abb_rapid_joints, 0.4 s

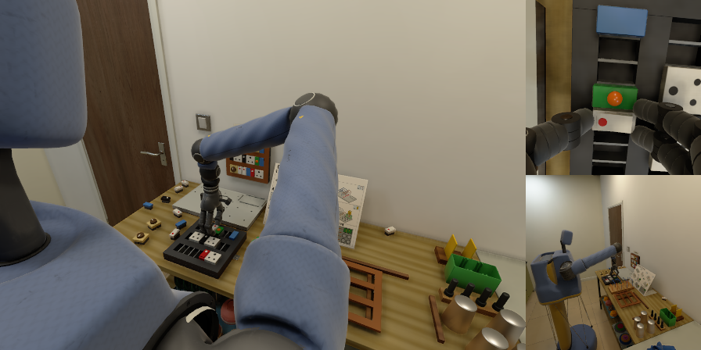R joints 108 -6 -116 89 -62 18 4, 689 245 56, -2 0 -100, -100 -3 2, 38, tips 0 -31 176, 15 29 177, -15 30 178. Torso joints 692. Base. Camera -18 -268 738, 82 34 -45, 39 -92 2
MoveAbsJ [107.6,-6.2,-116.0,89.4,-62.3,18.5,3.9], vmax, fine, tool0;
g_MoveTo 38.0;
Set_thumb [0.0,-30.9,175.7];
Set_index [15.2,29.3,176.6];
Set_middle [-15.2,30.0,178.0];
Set_torso [691.8];
Set_base [0.0,0.0,0.0];

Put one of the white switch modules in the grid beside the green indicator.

MoveAbsJ [107.6,-6.1,-115.8,89.6,-62.3,18.2,4.0], vmax, fine, tool0;
g_MoveTo 25.2;
Set_thumb [0.0,-32.4,175.8];
Set_index [15.2,29.2,176.6];
Set_torso [691.0];
Set_base [0.1,0.1,0.0];
